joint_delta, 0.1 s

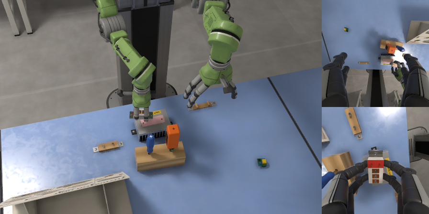R joints -8 -27 67 68 127 138 -30, 444 -149 135, 1 -1 -100, -97 25 -1, 28, tips 18 -21 146, 18 23 146, -18 23 146, -18 -22 146. L joints -17 52 57 7 110 159 -143, 625 29 419, 0 0 -100, 0 -100 0, 126, tips 18 74 147, 18 -74 147, -18 -74 147, -18 74 147. Torso joints 754. Base. Camera 1252 -358 1319, -56 20 -81, 28 96 5

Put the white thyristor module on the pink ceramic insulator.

R448518468498530463489485t500514495i500479492m500480493r500519494 L500499501500500500500500 B500500500
